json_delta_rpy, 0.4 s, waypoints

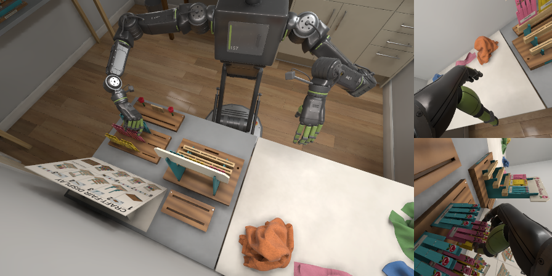R 515 -448 110, 63 -11 -77, 17 99 -1, 32, tips 15 14 124, 15 78 125, 6 44 66, -10 40 59, -21 40 53. L 435 249 235, 0 0 -100, -100 0 0, 96, tips 15 12 123, 21 -106 124, 4 -106 125, -13 -107 122, -28 -104 102. Base. Camera 870 13 876, -45 -13 -88, -21 98 -3

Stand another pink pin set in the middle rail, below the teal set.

{"right": {"position": {"x": 7.7, "y": 24.2, "z": 44.4}, "grip": 0.18, "thumb": {"thumb_x": 0.8, "thumb_y": 13.3, "thumb_z": -1.8}, "index": {"index_x": 1.3, "index_y": -14.0, "index_z": -1.8}, "middle": {"middle_x": 0.0, "middle_y": 0.5, "middle_z": -2.7}, "ring": {"ring_x": -1.0, "ring_y": 1.7, "ring_z": -1.7}, "little": {"little_x": 0.1, "little_y": 0.9, "little_z": -1.2}}, "left": {"position": {"x": -0.2, "y": 0.0, "z": 0.1}}, "base": {"forward": 0.2, "left": 0.2, "turn_left": 0.0}}
